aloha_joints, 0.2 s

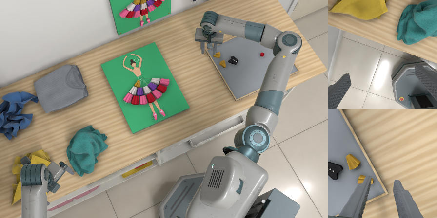R joints 102 82 -107 99 -90 90 -99, 476 -603 877, -8 -3 -100, 90 43 -8, 44. L joints 122 52 -103 102 -68 98 -130, 560 322 1104, 0 0 -100, 0 -100 0, 128. Torso joints 642. Base. Camera 118 228 2479, 21 -27 -94, -81 -59 -1
[2.137, 0.905, -1.806, 1.785, -1.189, 1.708, -2.275, 1.00, 1.779, 1.426, -1.863, 1.724, -1.565, 1.562, -1.722, 0.35, 0.642, 0.000, 0.000, 0.000]

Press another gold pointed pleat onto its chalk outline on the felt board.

[2.136, 0.904, -1.806, 1.784, -1.190, 1.708, -2.275, 1.00, 1.747, 1.494, -1.869, 1.700, -1.619, 1.537, -1.998, 0.35, 0.642, 0.000, 0.000, 0.000]
